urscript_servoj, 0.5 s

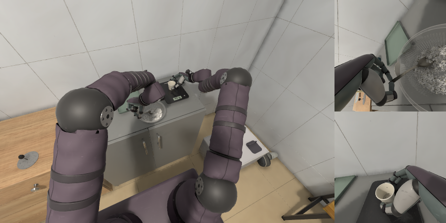R joints 29 46 -4 84 -105 -39 112, 740 -367 46, 18 72 -67, 97 -24 0, 40, tips 15 11 140, 24 67 141, 6 66 140, -9 33 67, -22 32 60. L joints -49 53 -19 83 129 -62 -107, 558 -53 65, -12 39 -91, -95 -30 0, 0, tips 16 -31 121, 17 -50 123, 7 -36 69, -9 -35 60, -22 -34 54. Torso joints 453. Camera 44 -32 692, 58 -25 -77, -39 -92 0
servoj([0.5114, 0.7951, -0.0697, 1.4703, -1.8246, -0.6769, 1.9619]) # right
rq_move(165) # right
set_thumb([0.015, 0.011, 0.140]) # right
set_index([0.024, 0.067, 0.141]) # right
set_middle([0.006, 0.066, 0.140]) # right
set_ring([-0.009, 0.033, 0.067]) # right
set_little([-0.022, 0.032, 0.060]) # right
servoj([-0.8629, 0.9232, -0.3317, 1.4525, 2.2448, -1.0905, -1.8729]) # left
rq_move(255) # left
set_thumb([0.016, -0.031, 0.121]) # left
set_index([0.017, -0.050, 0.123]) # left
set_middle([0.007, -0.036, 0.069]) # left
set_ring([-0.009, -0.035, 0.060]) # left
set_little([-0.022, -0.034, 0.054]) # left
set_torso([0.453])

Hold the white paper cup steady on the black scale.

servoj([0.5114, 0.7948, -0.0694, 1.4710, -1.8241, -0.6765, 1.9610]) # right
rq_move(171) # right
set_thumb([0.015, 0.014, 0.139]) # right
set_index([0.024, 0.066, 0.140]) # right
set_ring([-0.009, 0.033, 0.068]) # right
servoj([-0.8242, 0.8549, -0.3078, 1.5425, 2.2292, -0.8858, -1.7317]) # left
set_thumb([0.017, -0.033, 0.120]) # left
set_index([0.018, -0.046, 0.120]) # left
